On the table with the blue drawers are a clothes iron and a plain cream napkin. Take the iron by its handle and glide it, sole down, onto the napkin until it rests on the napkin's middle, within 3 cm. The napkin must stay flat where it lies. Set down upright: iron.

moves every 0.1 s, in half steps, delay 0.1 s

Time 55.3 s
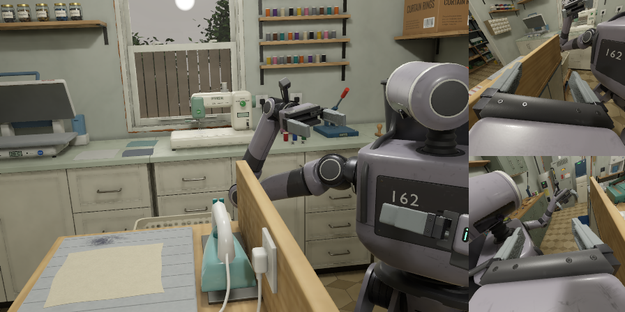C514 R553541484544509411410514458094e504603549 L563562398445507583579537549094e638609377

hold
R500494500 L500494500
R500480500e500480500 L500480500e500482500
R500464500e500464500 L500464500e500464500
R500452500e500452502 L500452500e500452500
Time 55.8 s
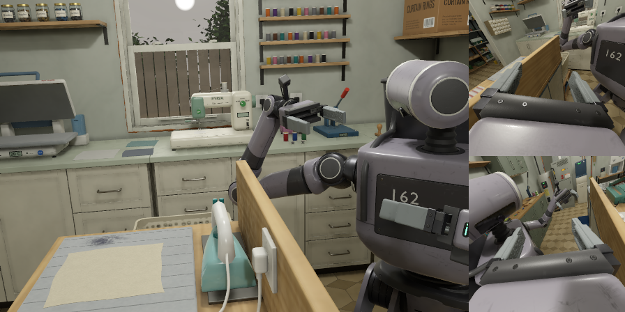C514 R553538484544509411411514458094e504601550 L563559398445507583579537549094e638608377

R500450500e499448504 L500450500e498450498
R500452500e500452502 L500452500e498454500
R500462500e501462496 L500462500e502460502
R500476500e501480492 L500476500e504472503
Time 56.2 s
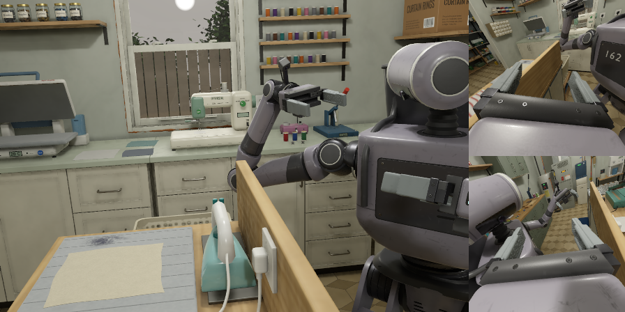C514 R553528484544509411410514458094e504590550 L563549398445507583579537549094e638598377

hold
R500500500
hold
hold
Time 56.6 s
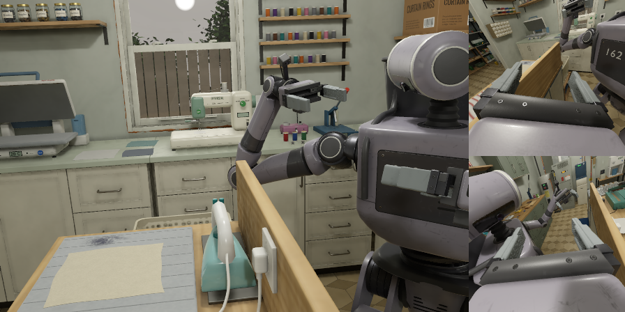C514 R553526484544509411410514458094e505588549 L563547398445507583579537549094e638594377

hold
R484506499506502503468
R466512496511504506500
R444522494521506510500
R424530492528508515500
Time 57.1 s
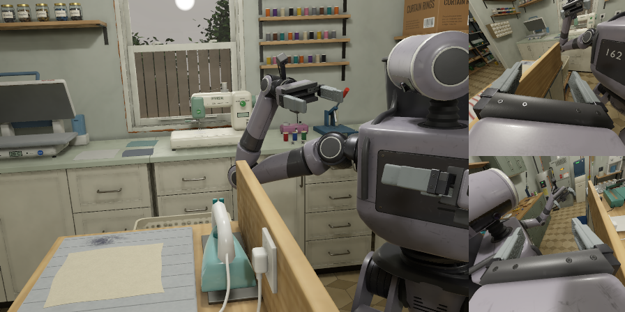C514 R550527484542513410410513459094e505587550 L563547398445507583579537549094e638594377

R414536492531510518500
R412538490531510518500
R414540490531510518500
R414542490531510518500
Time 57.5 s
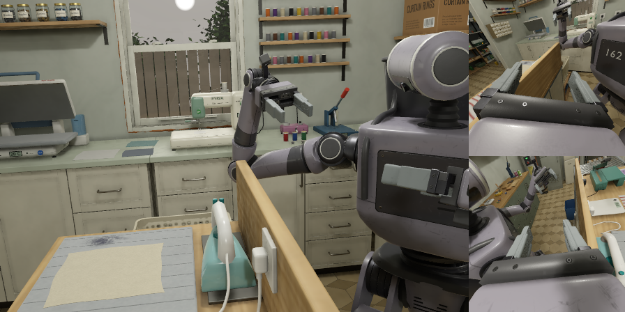C514 R531535482533539414406510468062e505581554 L563547398445507583579537549094e638594377

R414542492532510516500
R416544491532510516500
R419548489531510518500
R421552490531510518500
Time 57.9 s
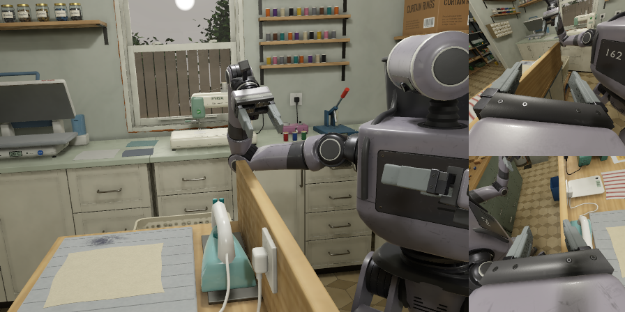C514 R515543480523558422403505475062e505576556 L563547398445507583579537549094e638594377

R425554490531510518500
R429558489531512518500
R433566486531512518500
R440570485529510518500
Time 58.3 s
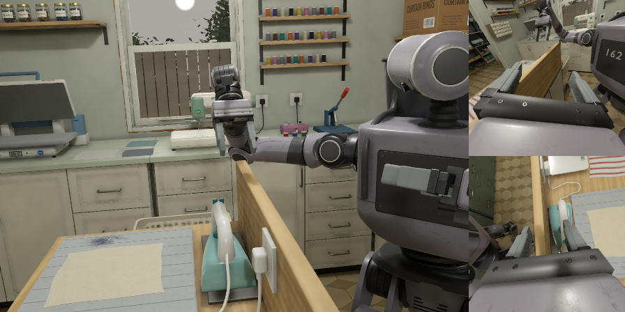C514 R499555478510577437402497482062e506568559 L563547398445507583579537549094e638594377

R454574483527508517500
R470570484524508515500
R486554487515506509500
R494534491
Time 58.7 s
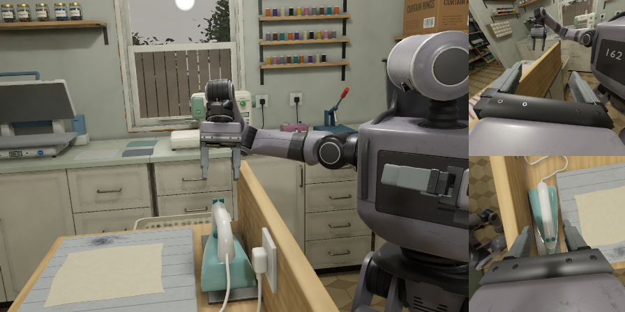C514 R489571475495589454402488487062e506562559 L563547398445507583579537549094e638594377

R499516496
hold
hold
hold
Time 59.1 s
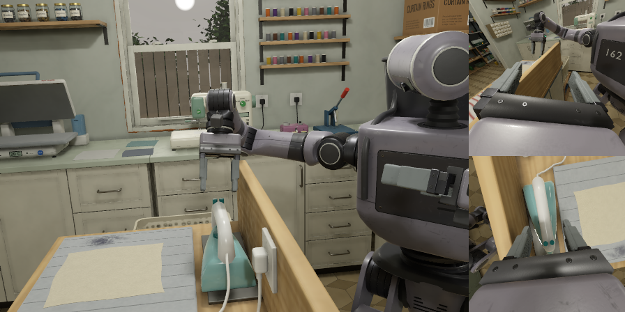C514 R488575474495589455402488488062e506563559 L563547398445507583579537549094e638594377

R500520488
R501542474
R502558466
R504560468
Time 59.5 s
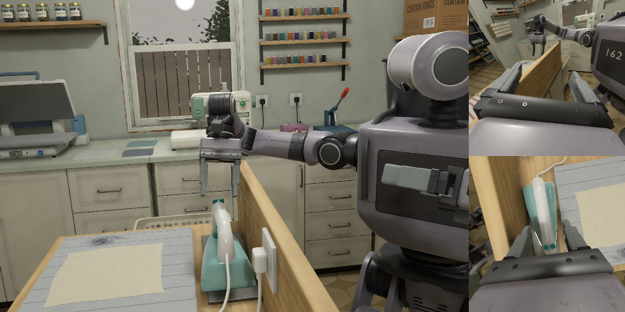C514 R489579471495589455401488488062e506563559 L563547398445507583579537549094e638594377

R504550476
R501532484500500500460
R500516490500500500460
R501508496500500500460
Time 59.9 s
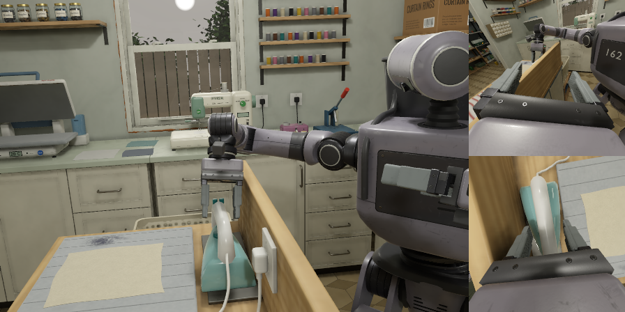C514 R489589466495589455401488488062e505561558 L563547398445507583579537549094e638594377

hold
R500500500500500500460
R500498500500500500490
R500498500500500500490
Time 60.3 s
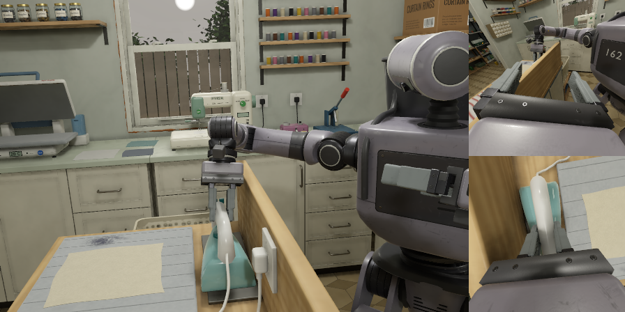C514 R489590465495589455401488488029e505561558 L563547398445507583579537549094e638594377

R500498500500500500490
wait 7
R500496500
hold
hold
R500488500
R500480500
R500474500
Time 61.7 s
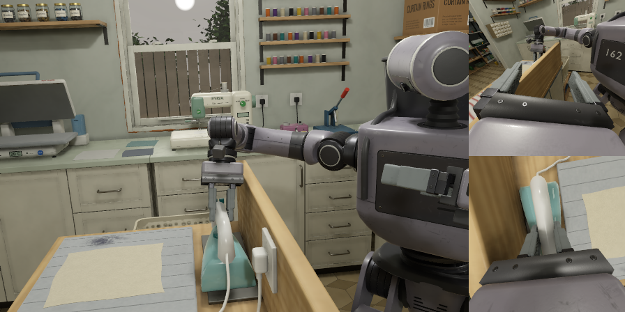C514 R489590465495589455401488487029e505561558 L563547398445507583579537549094e638594377

R502470500
R502472502 L502500500
hold
hold
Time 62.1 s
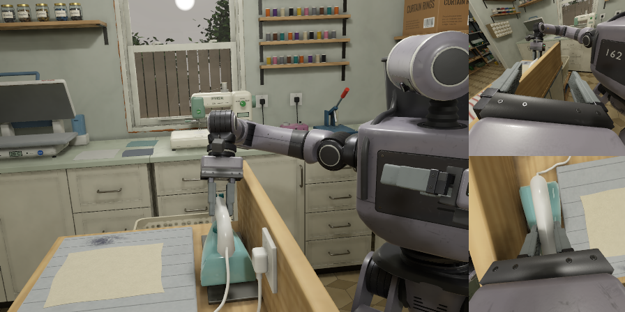C514 R489586465495589455401489488029e505557558 L563547398445507583579537549094e638594377

R502492500500500502500
R500492500
R488492500
R472492499500502500500
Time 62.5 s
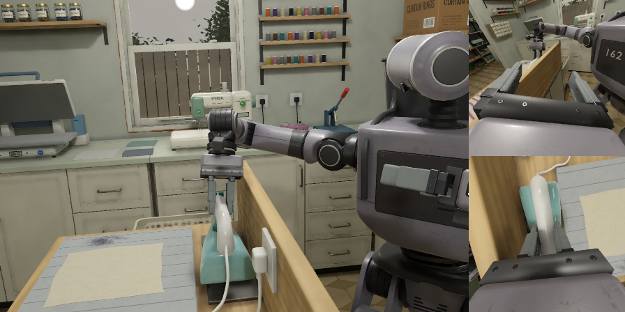C514 R489586465495589455402488488029e505557558 L563547398445507583579537549094e638594377

R446492496500504500500e498472491
R426492495500508502500e495464483
R414492492500512502500e494450475
R412492492500514502500
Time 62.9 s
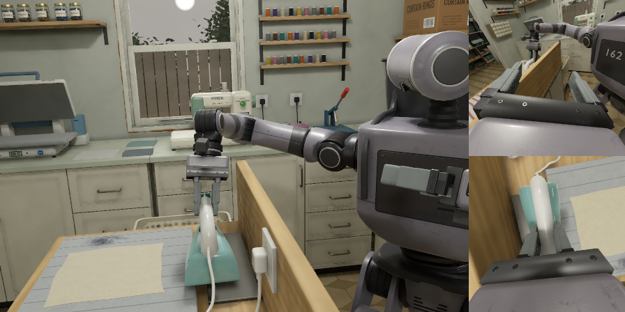C514 R476586464493589455401488491029e505549555 L563547398445507583579537549094e638594377

R412492494500516502500
R412494494500516502500
R410500494500516502500
R412508492502514502500
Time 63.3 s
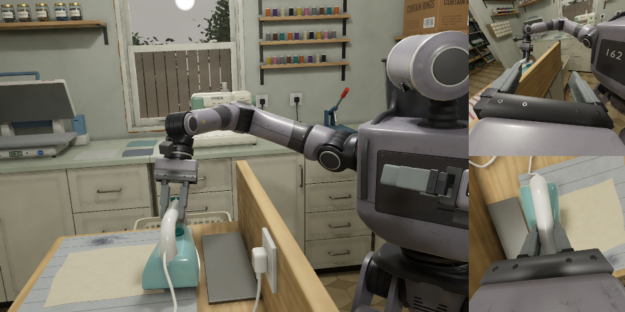C514 R460586462489589456401488500029e503542549 L563547398445507583579537549094e638594377

R412508492502510502500
R414502492500508502500
R413500496
R413500498
